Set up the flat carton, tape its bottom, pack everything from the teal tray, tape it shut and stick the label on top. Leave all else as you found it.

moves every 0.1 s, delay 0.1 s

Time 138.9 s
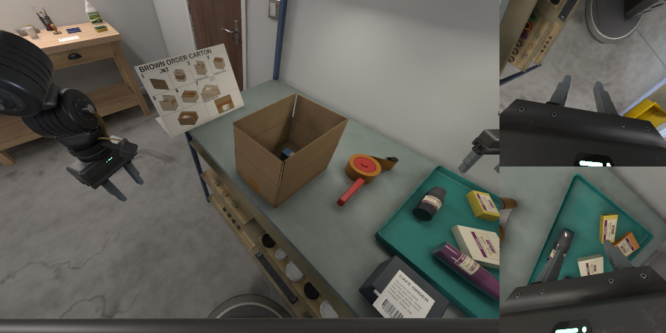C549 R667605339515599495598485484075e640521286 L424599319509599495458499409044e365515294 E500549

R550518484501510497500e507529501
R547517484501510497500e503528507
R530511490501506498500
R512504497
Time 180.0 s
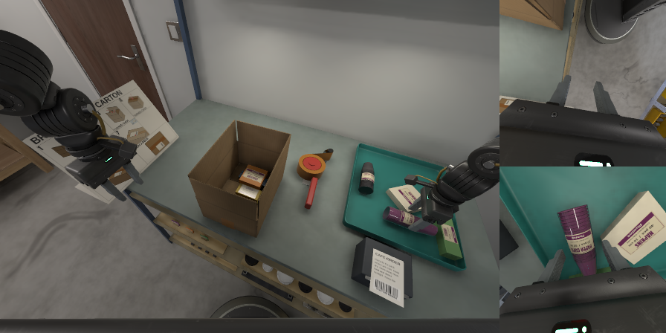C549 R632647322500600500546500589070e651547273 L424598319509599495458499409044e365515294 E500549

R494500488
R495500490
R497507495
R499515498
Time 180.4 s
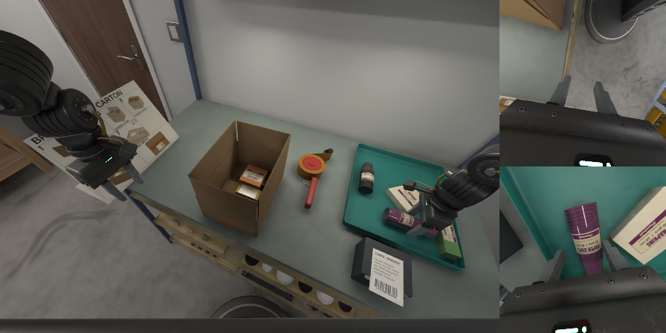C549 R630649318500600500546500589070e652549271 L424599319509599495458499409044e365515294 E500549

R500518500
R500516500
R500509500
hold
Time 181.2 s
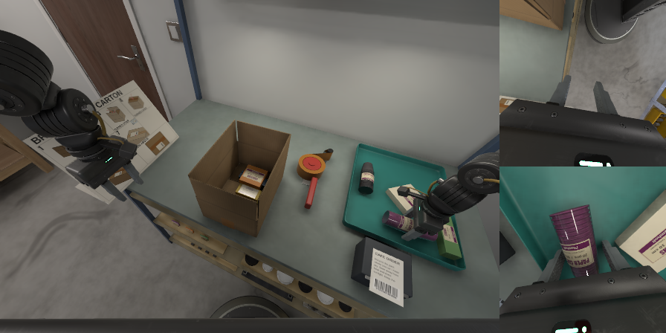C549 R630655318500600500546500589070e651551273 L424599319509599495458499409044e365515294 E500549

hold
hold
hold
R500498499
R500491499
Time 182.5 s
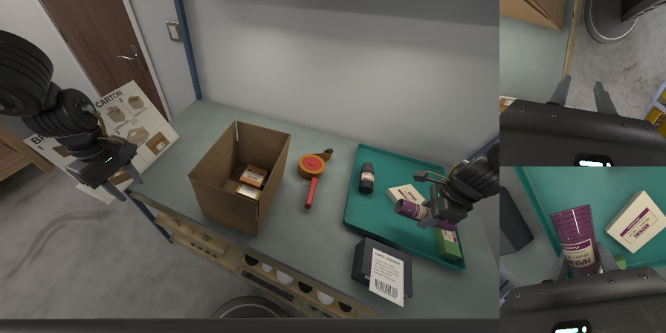C549 R630636318500600500546500589049e654545267 L424599319509599495458499409044e365515294 E500549

hold
hold
R481490507
R462480514
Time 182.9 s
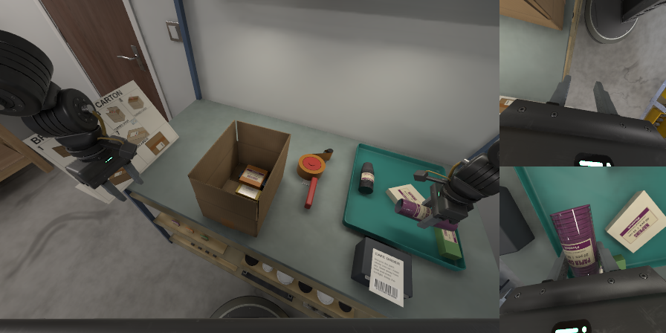C549 R630636318500600500546500589049e653545267 L424599319509599495458499409044e365515294 E500549

R451475519500499500500e485482535
R451476518e482478536
R452476518500499500500e478475537
R453476518e475473537
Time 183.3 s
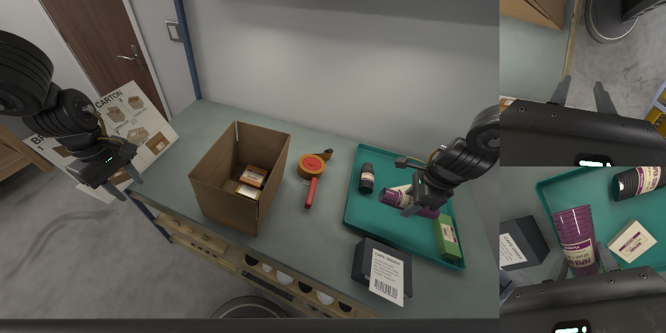C549 R613627324500600500546500589049e648539279 L424599319509599495458499409044e365515294 E500549

R454476517e473474535
R453476517500499501500e471476533
R452476517e467473531
R452475518e463470530
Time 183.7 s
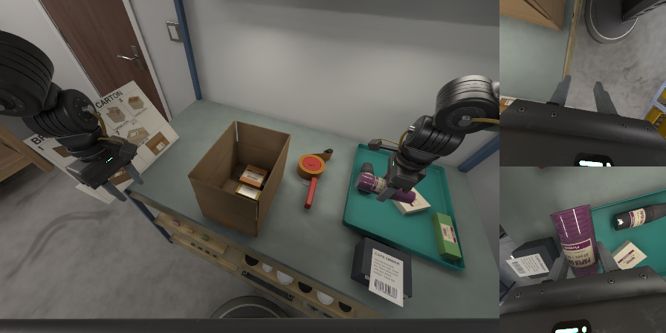C549 R594618332500600500545500589049e637529294 L424599319509599495458499409044e365515294 E500549

R453475518e461473528
R453476517500499500500
R453476517
R454477518
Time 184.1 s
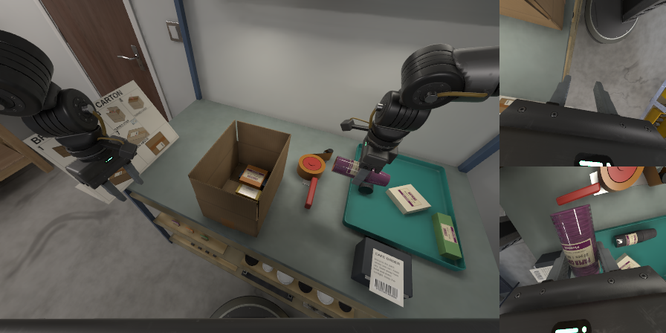C549 R574607339500600500544500590049e621518306 L424599319509599495458499409044e365515294 E500549

R453477518500499501500e457479518
R452478517e453474514
R451479518e452478513
R450482518e452487514
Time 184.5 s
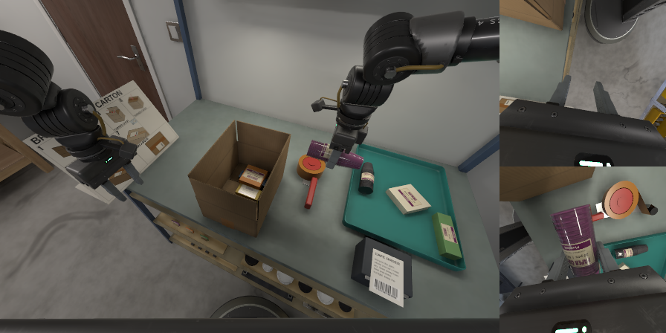C549 R555598346500600500543500590049e603509314 L424599319509599495458499409044e365515294 E500549

R450486519500499500500e451493514
R450489519e449496513
R449492519e448499511
R448494519e447502509
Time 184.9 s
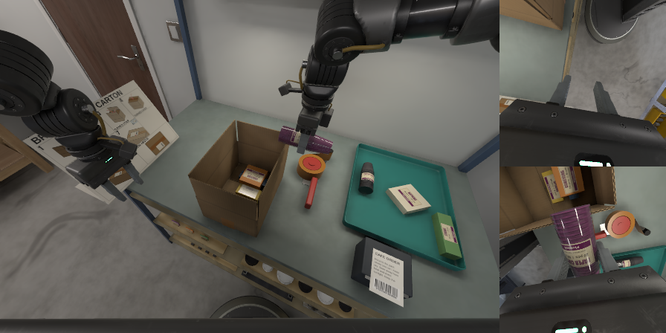C549 R534592354500600499542501591049e583505319 L424599319509599495458499409044e365515294 E500549

R448499519501499500500e445505507
R449505519e444510505
R456519517
R464533514
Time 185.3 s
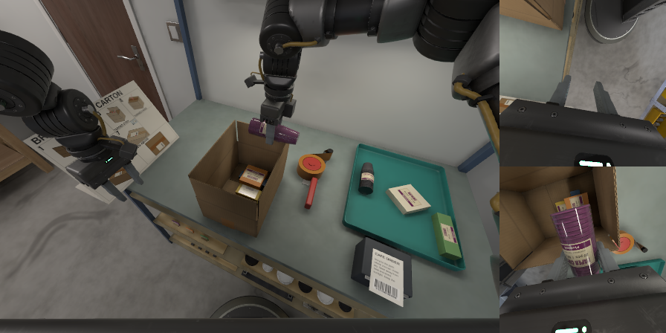C549 R513591362500600500541500591049e560507323 L424599319509599495458499409044e365515294 E500549

R479545509
R490553504
R498555501
R501556500
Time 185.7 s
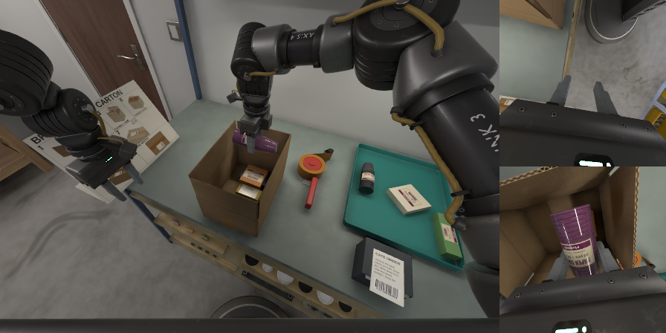C549 R502608366501600500541500591049e547520326 L424599319509599495458499409044e366515294 E500549

R502556500
R501554500
R500543500
R501532499
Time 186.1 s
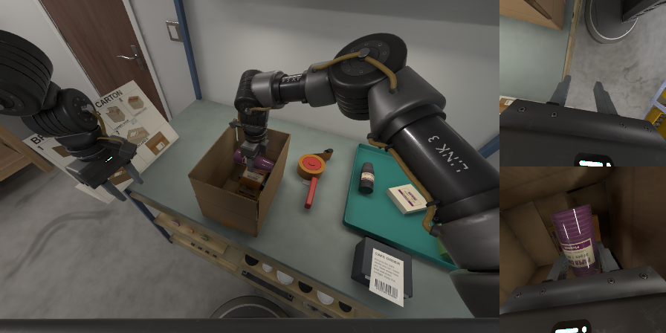C549 R502633366500600500541500591049e545538330 L424598319509599495458499409044e365515294 E500549

R500521500
R500515499500500500513
hold
R500502500
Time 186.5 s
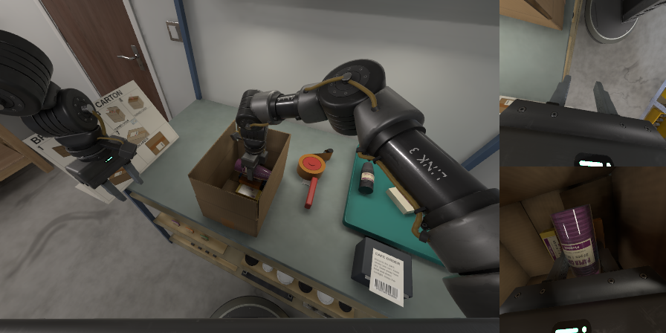C549 R502641366500600500541500591049e544543330 L424598319509599495458499409044e365515294 E500549

hold
hold
hold
R500480500 L500476500e503478490
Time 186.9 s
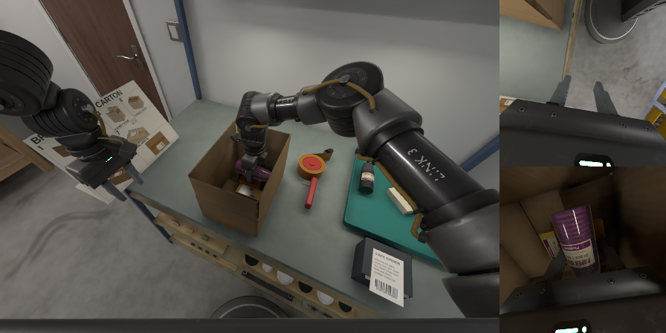C549 R502642366500600500541500591062e544543330 L424598319509599495458499409044e365515294 E500549

R500461500 L500455500e505465482
R501448500 L501461499
R501450497 L502485497
R500451500
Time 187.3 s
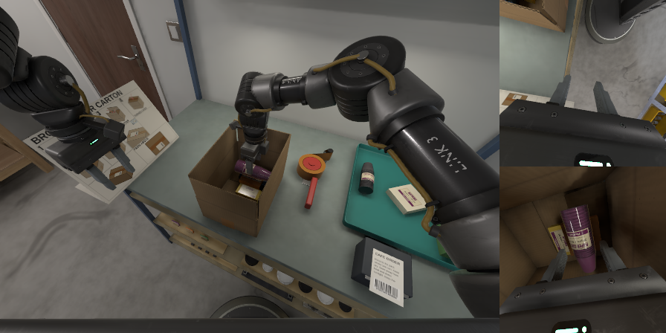C548 R502626366500600500541500591062e546534330 L424586319509599495458500409044e366506290 E500549

R499453501
R500452501
R500450500
R501450499
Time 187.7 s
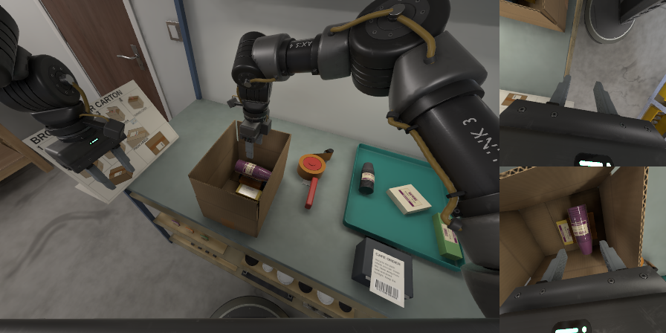C549 R502606366500600500541500591062e548521326 L424586319509599495458499409044e367506289 E500549

R504454498
R520468496500504500500e520474492
R538483493500508500500e541479496
R553495491500511500500e555487498
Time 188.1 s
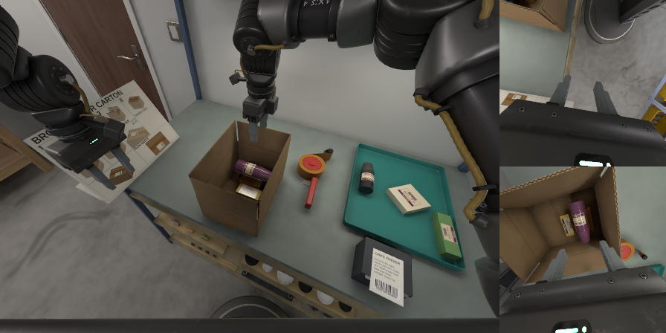C549 R508591365500600500545499589062e550509323 L425586319510599495458500409044e367506290 E500549

R557501490499511501500e558495498 L502499500
R558503489499511501500
R557503489500511500500
R555503489500511499500
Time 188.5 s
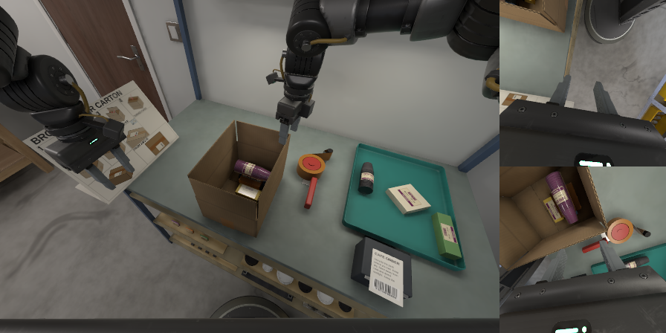C549 R530591361499600500558500581062e573506321 L424586319509599495458499409044e366506289 E500549

R551503490499510499500
R534502494499507500500
R514500497
hold
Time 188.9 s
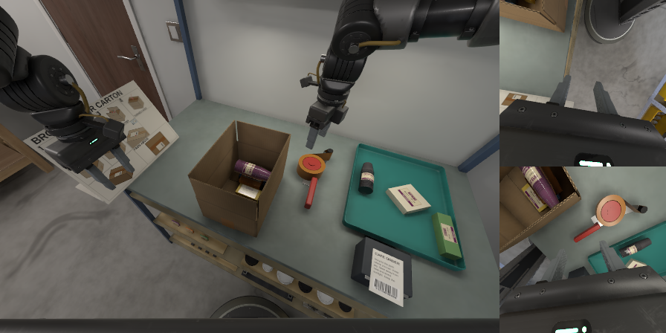C549 R547592358499600500567501574062e592507317 L424586319509599495458499409044e366506289 E500549

hold
R498500500
hold
hold
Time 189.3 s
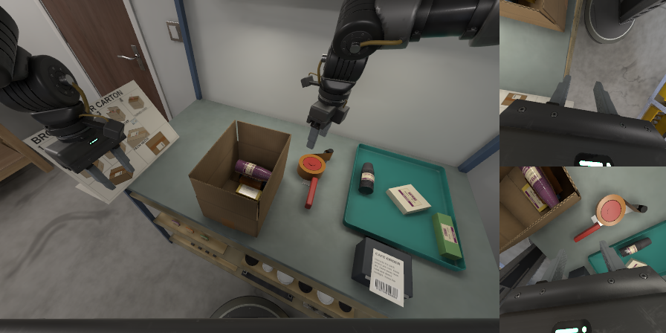C549 R547592357500600500567500574062e593506317 L424586319509599495458499409044e367506289 E500549

R502501500 L501500501
L500500501
hold
hold
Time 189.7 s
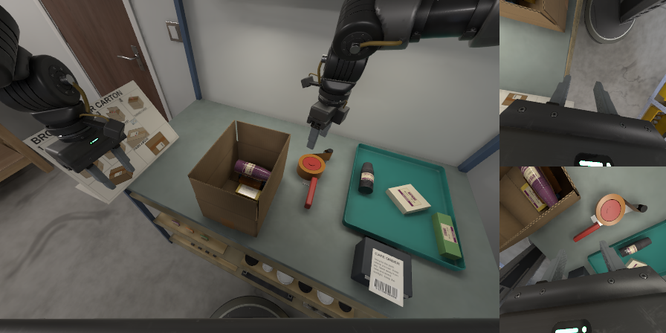C549 R548592357500600500567501574062e592507317 L424586319509599495458499409044e366506289 E500549

hold
hold
B500500495
B500500481
L501500500 B500500462
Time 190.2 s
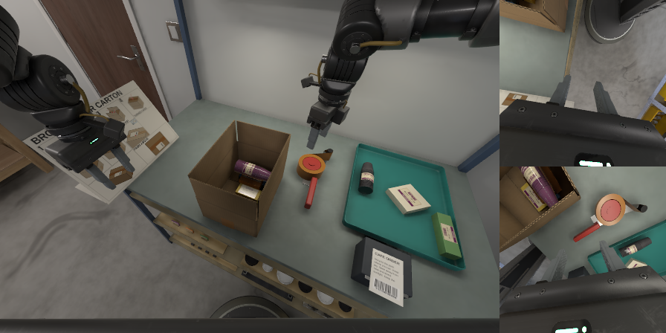C549 R548592357500600500567500574062e594507316 L424586319509599495458499409044e367506291 E500549

R503500500 B500500449
L504499501 B500500446
B500500453
B500500469
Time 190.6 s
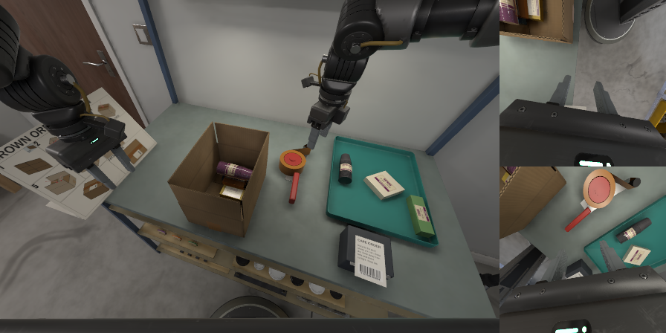C549 R548592357500600500567501574062e592507317 L424586319509599495458499409044e366506289 E500549

hold
R495499500 L495501498
hold
hold
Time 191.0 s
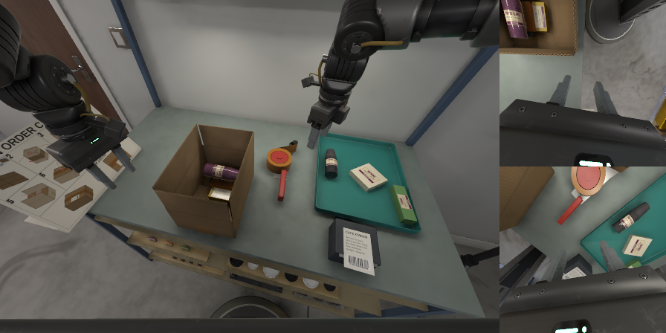C549 R548592358499600500567501574062e592507317 L424586319509599495458499409044e366506290 E500549

hold
L503499500
hold
hold
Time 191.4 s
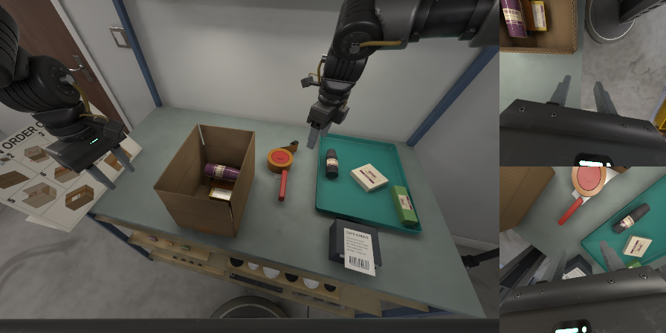C549 R547592358500600500567501574062e592507317 L424586319509599495458499409044e366506289 E500549

hold
hold
R521509497501507500500
R542518493502514501497
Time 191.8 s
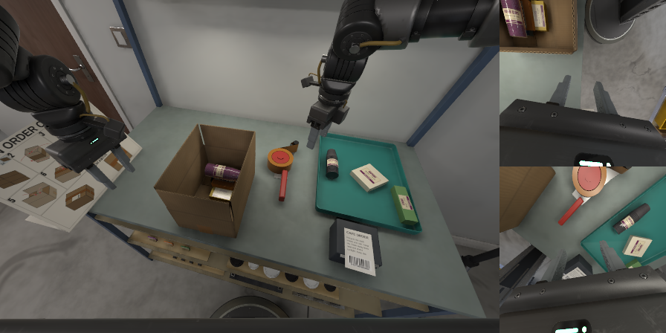C549 R548592358500600500567500574062e592507317 L424586319509599495458499409044e367506289 E500549

R554524491502518501500
R554524490502519500500
R553523491501519499500
R550522491501518498500
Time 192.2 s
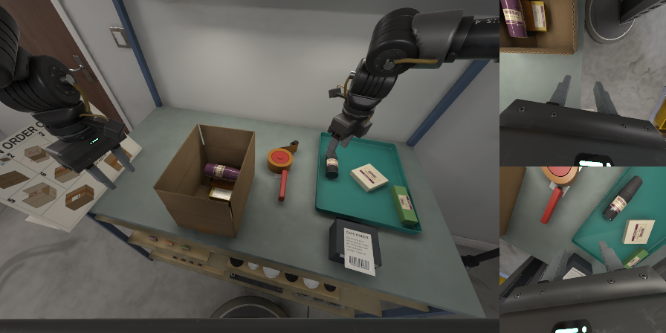C549 R566600355499600503582499557059e609513312 L424586319509599495458499409044e366506289 E500549

R550522491501518498500e532514482
R552523491501518497500e530513481
R554523491501518497497e527514482
R554523490500518496500
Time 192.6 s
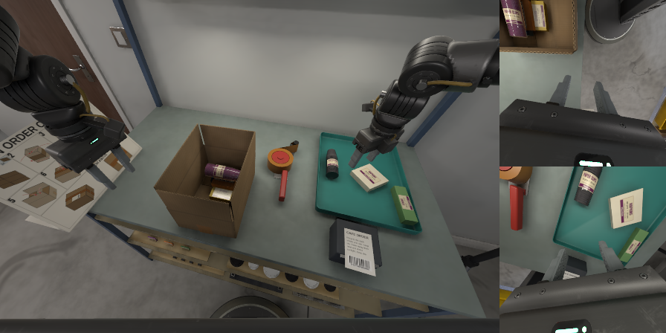C549 R588610351503600504594496533059e624520305 L424586319509599495458499409044e367506289 E500549

R553522490500518496500
R551522490499518495500
R551522490499518494500
R552522490499518494500
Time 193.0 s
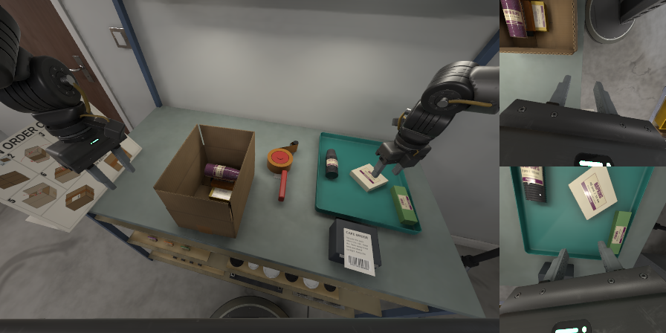C549 R612620347510600501599490505056e634528297 L424586319509599495458499409044e366506290 E500549

R554523489499518494500
R550521490499516494500e507511494
R532514494499510495500
R511504498
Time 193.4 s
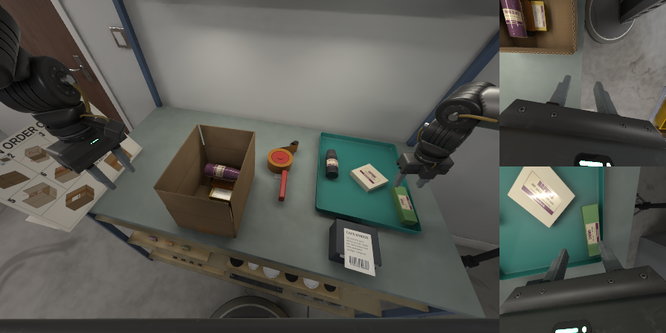C549 R631629343517599497597483484056e637533294 L424586319509599495458499409044e366506290 E500549

hold
hold
hold
hold
